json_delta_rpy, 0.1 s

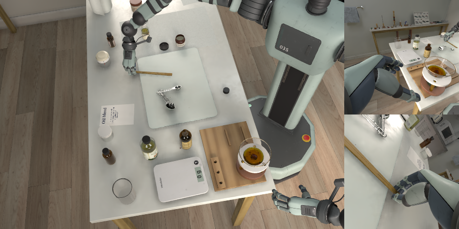R 404 -598 14, 0 -1 -100, 87 49 0, 5, tips 13 29 105, 21 46 105, 5 46 106, -8 34 49. L 556 233 198, -47 -56 -68, -76 65 0, 72, tips 13 3 105, 18 -82 105, 3 -82 106, -10 -82 102. Base. Camera 977 201 1196, -36 -37 -86, -63 78 -7

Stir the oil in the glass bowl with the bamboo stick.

{"right": {"position": {"x": 2.2, "y": 4.4, "z": 9.3}, "rotation": {"roll": -0.3, "pitch": -0.5, "yaw": 0.2}, "grip": 0.00}}
